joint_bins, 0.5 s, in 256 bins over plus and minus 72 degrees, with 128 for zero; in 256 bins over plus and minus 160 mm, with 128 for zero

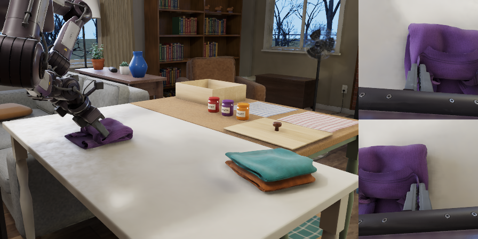R joints -29 32 -57 118 48 -37 15, 266 -82 44, 61 11 -79, 7 -99 -9, 4. L joints 72 10 -147 119 -24 -80 171, 268 69 43, 61 -13 -78, -8 -99 10, 4. Torso joints 807. Base. Camera -202 -1057 367, 61 75 -26, 78 -63 0

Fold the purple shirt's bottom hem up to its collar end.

128 128 128 128 128 128 128 50 128 128 128 128 128 128 128 50 128 128 128 128
